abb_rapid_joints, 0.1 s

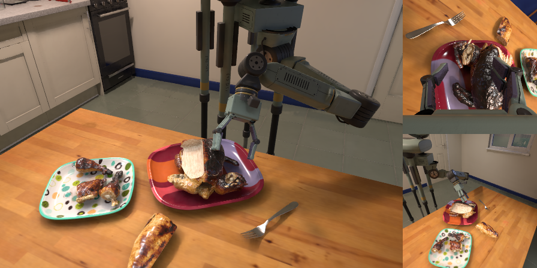R joints -20 77 72 138 -53 -97 86, 576 -334 99, 52 -44 -73, -31 -89 32, 90. Torso joints 545. Camera 1151 -651 573, -78 30 -54, 36 93 0
MoveAbsJ [-19.9,77.4,72.3,138.2,-52.6,-96.7,85.7], vmax, fine, tool0;
g_MoveTo 89.9;
Set_torso [545.3];

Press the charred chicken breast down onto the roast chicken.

MoveAbsJ [-20.3,76.7,73.5,138.3,-51.4,-96.1,85.8], vmax, fine, tool0;
